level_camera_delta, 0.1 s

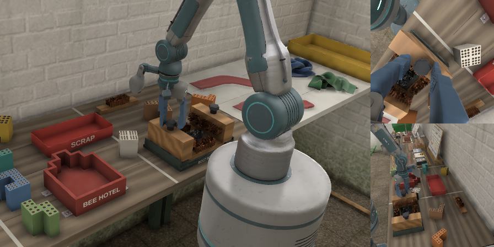R 8 710 1294, 0 100 -1, -95 0 32, 48. Base. Camera 843, 5 48 88, 99 -11 0

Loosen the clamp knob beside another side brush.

R507500509500560500500 B500500500
